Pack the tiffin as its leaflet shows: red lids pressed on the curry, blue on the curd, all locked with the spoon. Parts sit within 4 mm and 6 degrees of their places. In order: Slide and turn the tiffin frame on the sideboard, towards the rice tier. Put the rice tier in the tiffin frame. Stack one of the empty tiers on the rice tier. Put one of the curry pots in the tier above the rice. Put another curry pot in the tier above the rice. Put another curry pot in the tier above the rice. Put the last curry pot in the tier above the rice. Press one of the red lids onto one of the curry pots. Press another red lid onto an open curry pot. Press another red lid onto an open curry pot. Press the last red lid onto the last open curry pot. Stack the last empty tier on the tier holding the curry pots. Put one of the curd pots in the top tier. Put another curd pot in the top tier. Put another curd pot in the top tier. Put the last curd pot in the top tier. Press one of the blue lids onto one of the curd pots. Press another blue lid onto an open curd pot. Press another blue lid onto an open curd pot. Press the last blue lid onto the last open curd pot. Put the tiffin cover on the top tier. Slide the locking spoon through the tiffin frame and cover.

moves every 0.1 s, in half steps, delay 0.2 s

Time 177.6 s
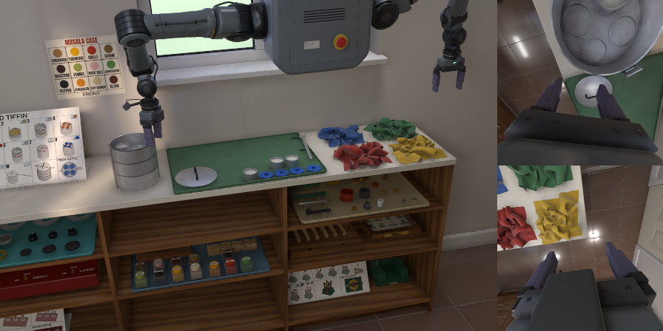C528 R695682751500600500597500523094e684551709 L406703692500600500524500597070e412585636

L603536509
L601534510
L601534510
L603536509
L603536509
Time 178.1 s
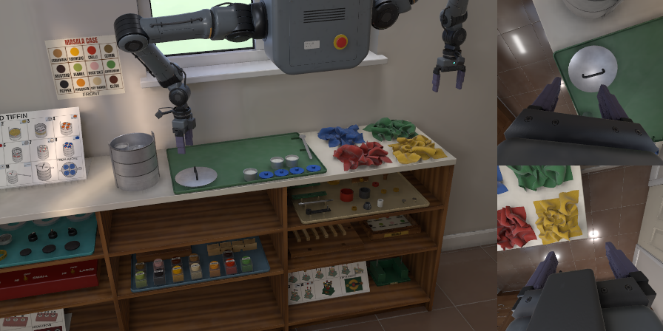C528 R695682751500600500597500523094e684551709 L435713694500600500524500597070e408591648

L604536510e496564589
L603534509e506570599
L601534513
L603536509500502500500
L602536507
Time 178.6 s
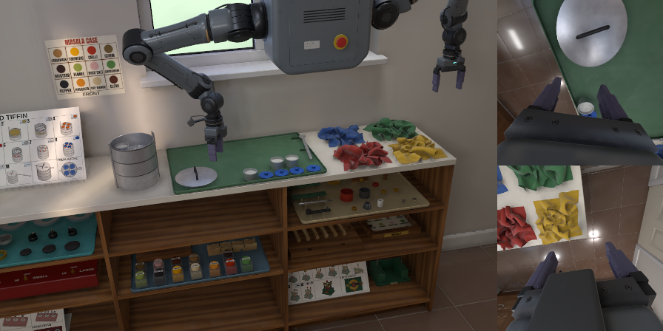C528 R695682751500600500597500523094e684551709 L464723697500600500524500597070e406608671

L592536508
L576536507
L549532506e540544545
L525524502
L506512501
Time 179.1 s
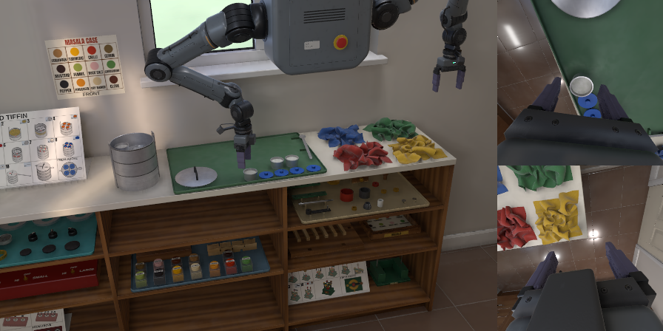C528 R695682751500600500597500523094e684551709 L489733699500600500525500597070e418631694

L500504497
hold
hold
L500506500
L500516500
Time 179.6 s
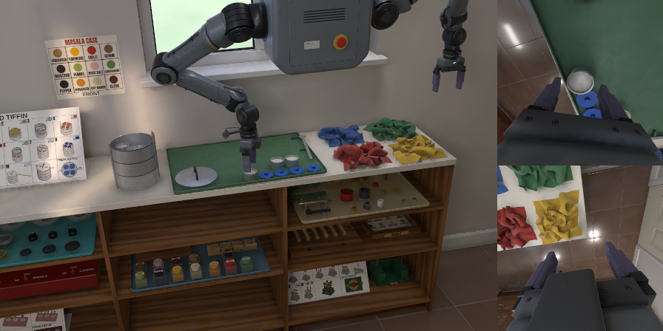C528 R695682751500600500597500523094e684551709 L493737699500600500525500597070e422634697

L500526500
L501534502
L501528502
L500518500500500500475
L499510498
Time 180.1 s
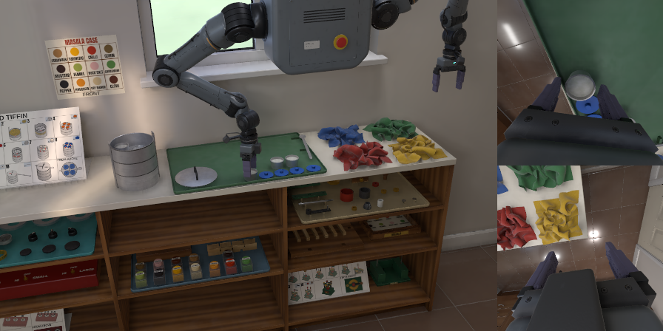C528 R695682751500600500597500523094e684551709 L493743699500600500525500597070e423636697

L500506500
hold
hold
hold
hold
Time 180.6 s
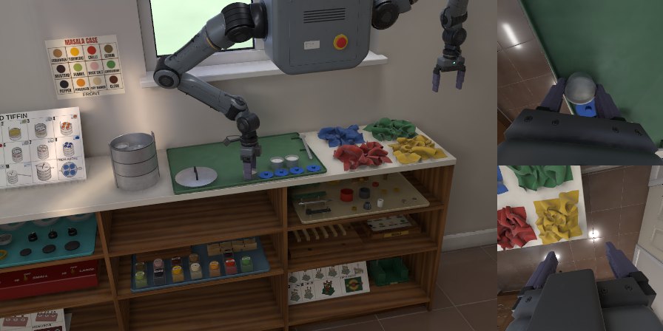C528 R695682751500600500597500523094e684551709 L493745699500600500525500597055e424637697

L500488500
L497472500
L483454498
L465442495
L437444490e449434457
L415452487e443418433
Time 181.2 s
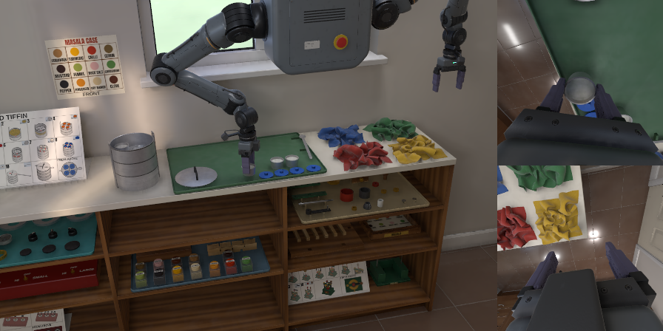C528 R695682751500600500597500523094e684551709 L490737699500600500525500597055e421634696

L403456486
L402456485
L402456485
L400456486
L400458486
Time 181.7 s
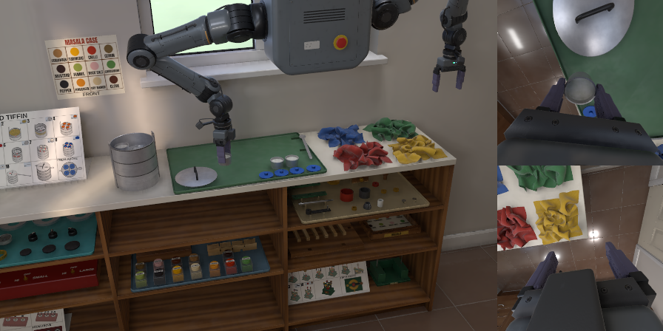C528 R695682751500600500597500523094e684551709 L466724695500600500525500597055e407612675

L402458485
L403456486
L402456485
L400458486
L402458488e524472441
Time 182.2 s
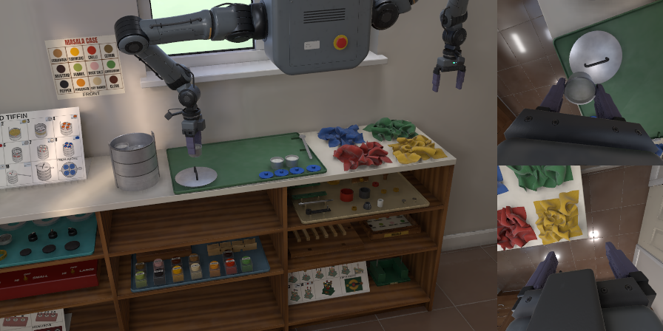C528 R695682751500600500597500523094e684551709 L439712691500600500525500597055e408592647

L401458490e523480450
L399462497e516488469
L398470511
L402480529
L413492543
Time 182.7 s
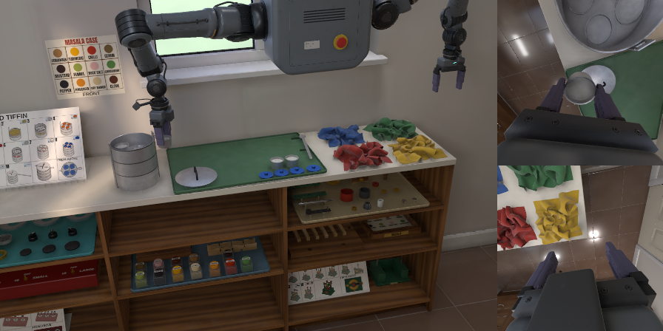C528 R695682751500600500597500523094e684551709 L411701689500600500525500597055e414584632

L428500548
L451502538
L471500524
L486500511
hold
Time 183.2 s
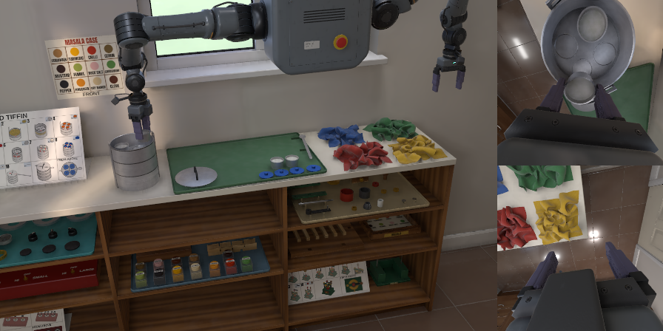C528 R695682751500600500597500523094e684551709 L391699699500600500525500597055e410587641

hold
hold
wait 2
L500510500
L500522500
L500540500
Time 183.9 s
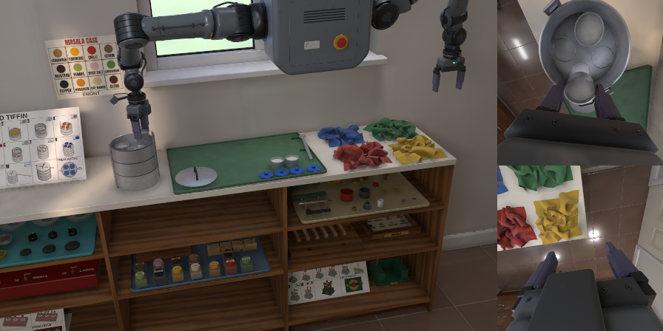C528 R695682751500600500597500523094e684551709 L390699700500600500525500597055e409588643

L499554498
L502554499
L500544500
L500530500
L500518500500500500510
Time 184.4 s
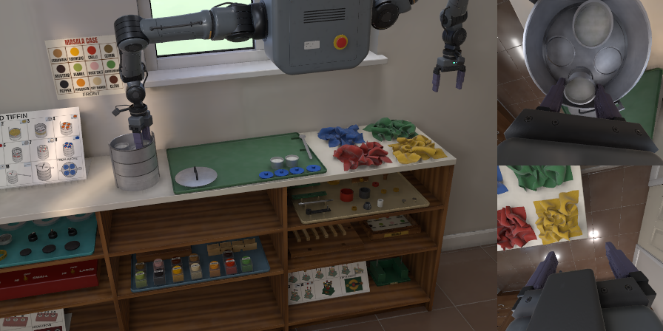C528 R695682751500600500597500523094e684551709 L391712700500600500525500597055e407591648

L499508498500500500508
L500504500
L500502500
hold
L500500500
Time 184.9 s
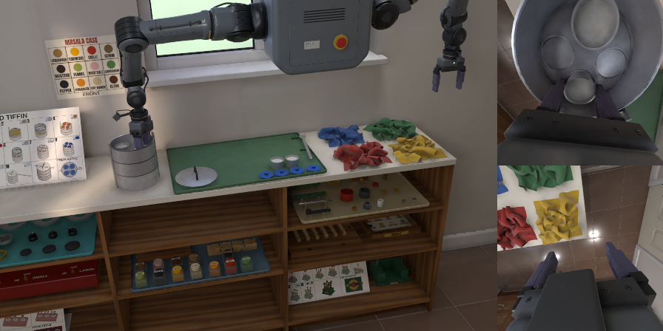C528 R694682751500600500597500523094e684551709 L390715700500600500525500597060e407593651

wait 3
L500488500
L500474500
L500452500
L501436502
L511436501500498500500
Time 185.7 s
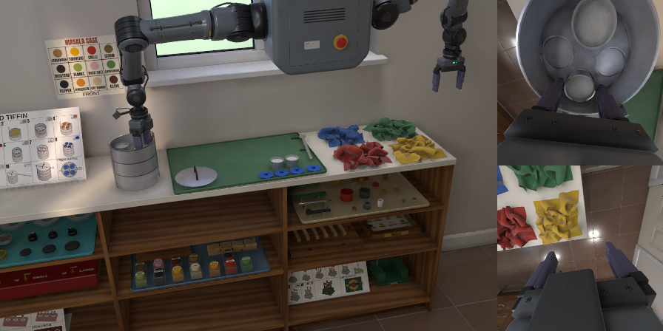C528 R695682751500600500597500523094e684551709 L390713700500600500525500597063e407592649

L527446504500496500500e510492471
L553468511499494498500
L577490515499490498507
L592506515500486500500
L599514517500484500500
